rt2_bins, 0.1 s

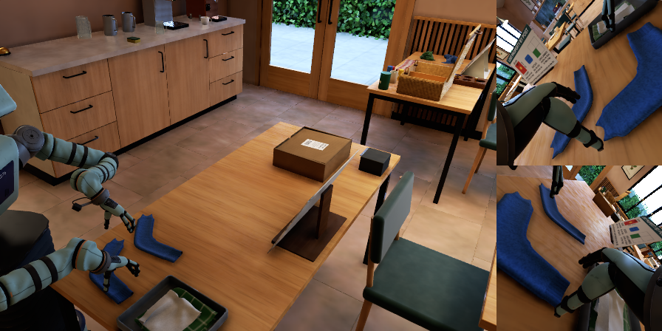R 554 -143 65, 1 0 -100, 64 77 0, 81, tips 13 -8 104, 18 87 105, 4 87 105. L 465 92 67, 1 0 -100, -100 8 -1, 79, tips 12 7 104, 18 -85 105, 4 -85 106. Base. Camera 974 -974 968, -5 86 -50, 100 7 2

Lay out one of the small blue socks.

0 127 129 126 128 128 129 0 128 128 128 128 128 128 128 128 128 126 125 126 128 129 130 5 128 128 128 128 128 128 128 128 128 128 128 128
